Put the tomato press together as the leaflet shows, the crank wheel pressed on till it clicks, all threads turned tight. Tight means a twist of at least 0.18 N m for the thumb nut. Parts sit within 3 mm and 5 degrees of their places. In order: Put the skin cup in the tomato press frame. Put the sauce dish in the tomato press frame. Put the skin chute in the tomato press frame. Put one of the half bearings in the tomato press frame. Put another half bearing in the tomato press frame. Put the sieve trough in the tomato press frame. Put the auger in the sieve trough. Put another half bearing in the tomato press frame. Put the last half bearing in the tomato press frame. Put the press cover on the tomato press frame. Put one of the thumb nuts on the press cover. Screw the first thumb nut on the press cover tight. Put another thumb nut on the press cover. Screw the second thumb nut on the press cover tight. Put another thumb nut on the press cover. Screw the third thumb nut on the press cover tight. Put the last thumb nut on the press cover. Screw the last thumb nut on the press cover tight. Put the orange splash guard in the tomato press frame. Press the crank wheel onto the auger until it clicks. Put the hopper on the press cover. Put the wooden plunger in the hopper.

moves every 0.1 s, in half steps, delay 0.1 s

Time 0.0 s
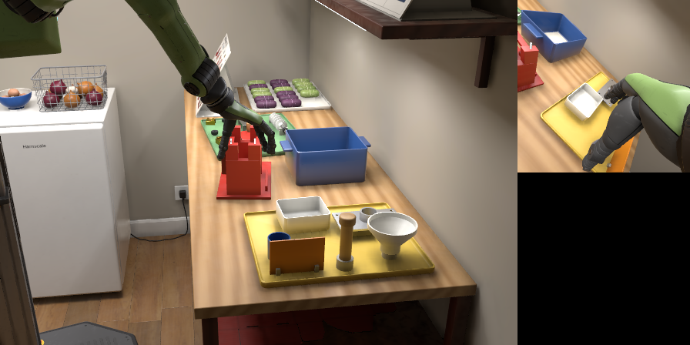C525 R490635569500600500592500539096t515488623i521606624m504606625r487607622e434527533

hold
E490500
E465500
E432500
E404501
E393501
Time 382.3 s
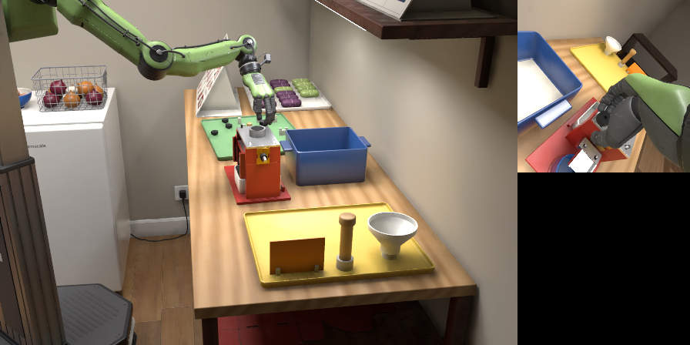C525 R501649669497600497545499410037t515522624i524573625m506575626r490541566e425601658

R479500492494502506500i499499500m500494499
R481500492496502506500
R500500480496502504500i498496500m500501500
R523498468498500504500i499495500
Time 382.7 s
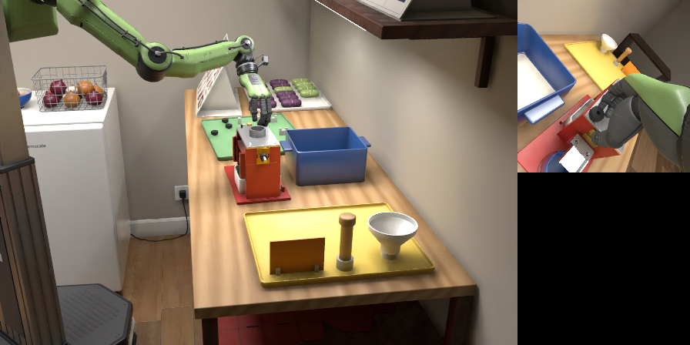C525 R500649665494600494544497410034t515522624i523572625m506570625r490541566e424601657

R530498480502500500500
R524500502504500494500i501500500m500501500
R523500510507498492500i500501500
R523500510507498492500t504503500i500501500
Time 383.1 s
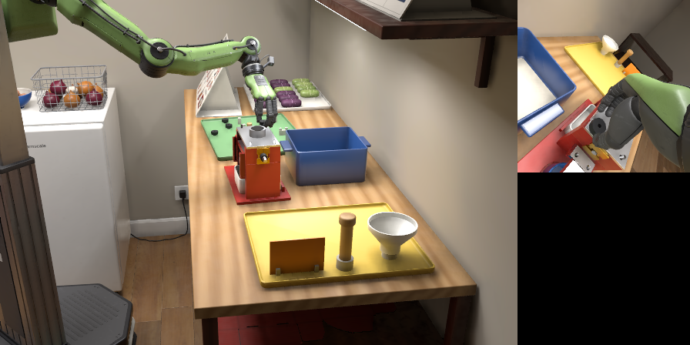C525 R504649664496600497544499410037t512519625i524571625m506571625r490541566e427599659

R510500525507498492500
R493500540507498492500t503504499
R484500529502500498500t500501500
R481498507498502502500
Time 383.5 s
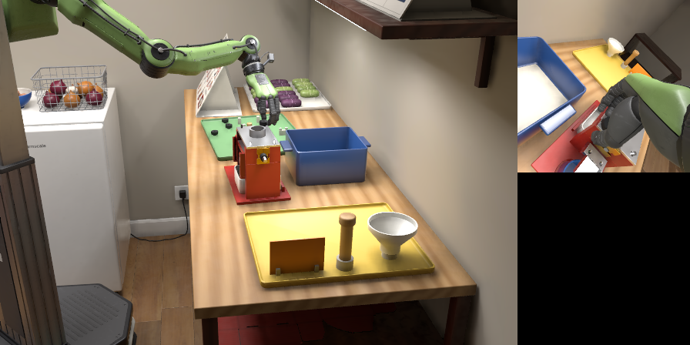C525 R504648670500600500545500411036t516523624i524572625m506575626r490541566e426600660

R480500496496502504500t499499500
R480500494496502506500
R481500492496500506500m500494499
R481500490494500506500
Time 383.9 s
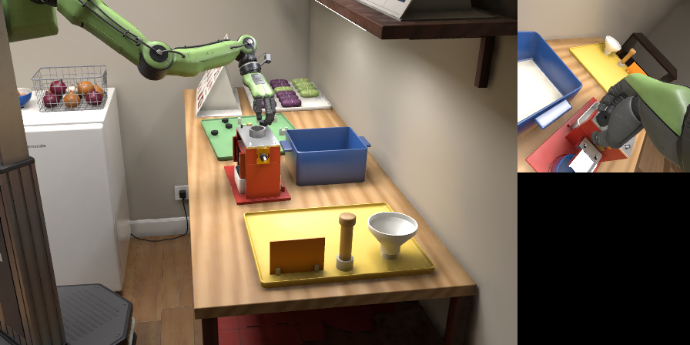C525 R501648669497600497545499410037t515522624i524573626m506575626r490541566e425601658

R479500492494502506500m500494499
R481500492
R500500480496502504500i499495499m499500500
R523500468498502504500m500502500
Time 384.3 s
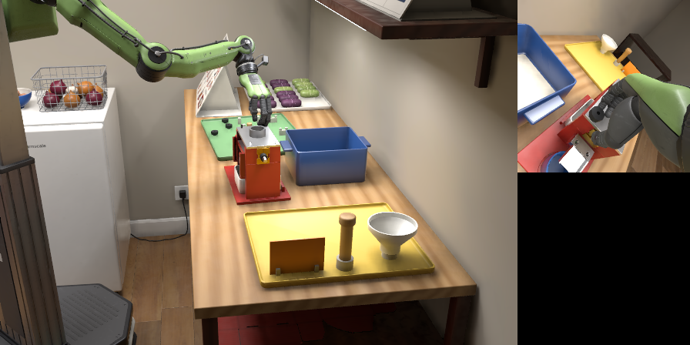C525 R500648665494600494544497410034t515522624i524572625m506570625r490541566e424601657

R530498480502500500500
R524500502504498496500i500501500m500502500
R523498510507498492500
R523498510507498492500t504503500
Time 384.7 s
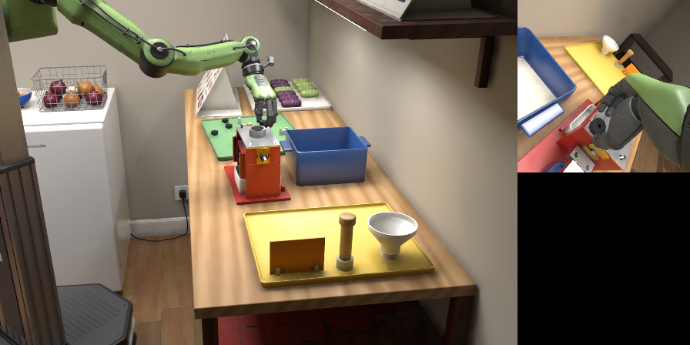C525 R504649664496600497544499410038t512519624i523571625m506572625r490541566e427599659

R510500525507498492500t504504500
R493502540507500492500t503504500
R484500529502500496500t500501500
R481498507498500502500
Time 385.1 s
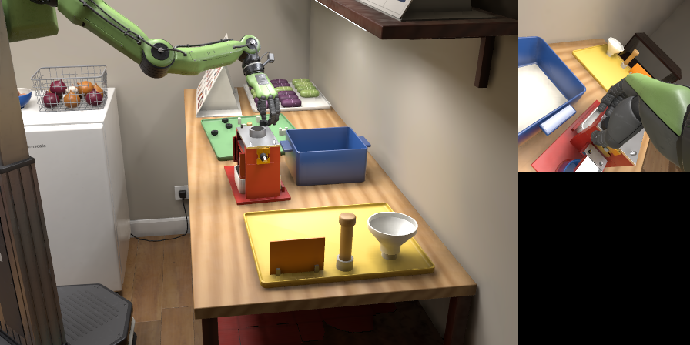C525 R505648670500600500545500411036t516523624i523572625m506575626r490541566e426600660

R480500494496500506500t499499500
R480500494496502506500m500495499
R480500494496502506500
R481500492494502506500m500494499
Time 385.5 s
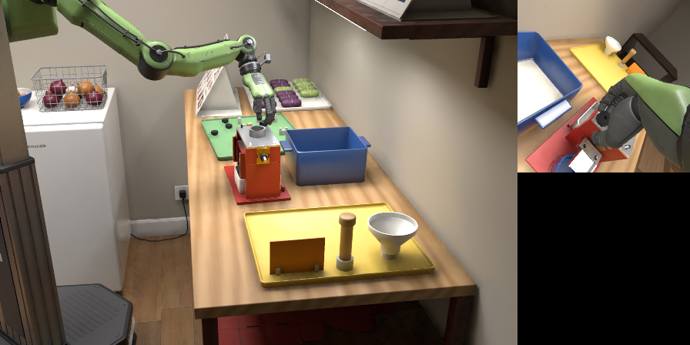C525 R501648668496600497544499410037t515522624i524574625m506574626r490541566e425601658

R479500492494502506500m500494499
R478500494i500497500
R493500489i499495500m500499500
R509500487500498502500i499494500m500502500
